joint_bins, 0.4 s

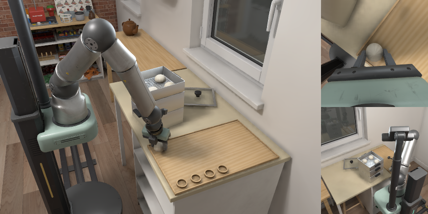R joints 65 41 26 128 2 13 -92, 377 -211 28, 21 21 -96, 71 -70 1, 50. Torso joints 493. Base. Camera 52 -1066 837, 30 78 -55, 93 -37 -1

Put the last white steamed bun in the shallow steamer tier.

140 99 143 131 134 154 131 111 128 128 128 128
